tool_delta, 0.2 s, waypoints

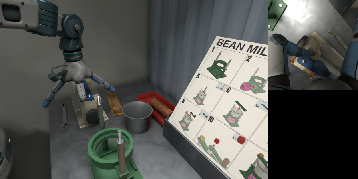R -203 314 504, 0 100 0, -41 0 91, 18, tips 0 -19 126, 123 0 139, 0 18 126, -123 0 139. Base. Camera 431, -1 48 88, 100 2 0

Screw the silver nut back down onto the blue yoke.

R500500508500500499501t500499500i501500499m500501502r499500498 B501500500
